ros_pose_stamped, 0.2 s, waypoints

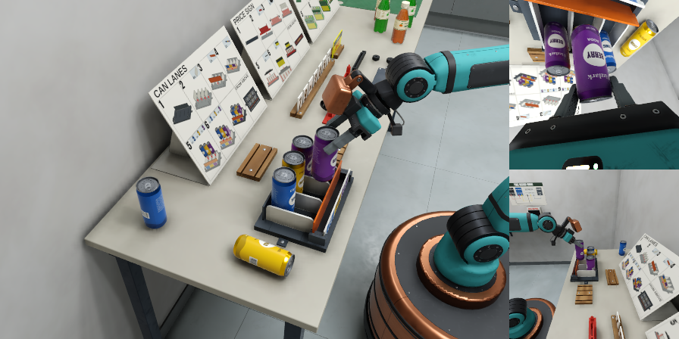R 543 38 216, 71 8 -70, -10 100 1, 56. Camera 695 858 861, 2 -74 -67, -100 -2 -1
pose: {position: {x: 0.5434, y: 0.0378, z: 0.2163}, orientation: {x: -0.043, y: 0.920, z: 0.023, w: 0.389}}
gripper: {position: 0.0561}

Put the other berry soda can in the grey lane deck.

pose: {position: {x: 0.5322, y: -0.0049, z: 0.2144}, orientation: {x: -0.069, y: 0.918, z: 0.029, w: 0.388}}
gripper: {position: 0.0463}
